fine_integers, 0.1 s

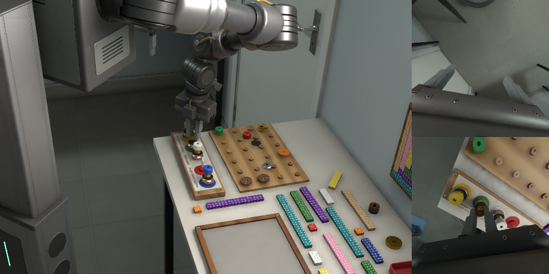R 404 -176 74, 0 5 -100, -1 -100 -5, 17. L 633 173 170, 0 0 -100, 0 100 0, 110. Camera -801 -832 1010, 73 37 -57, 48 -88 3
40432,-17566,7442,-30891,164,11,1688,63263,17267,17046,-2,31416,-2,11000

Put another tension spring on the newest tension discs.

40448,-17544,6827,-31085,164,-10,17,63281,17220,17044,5,31417,4,11000
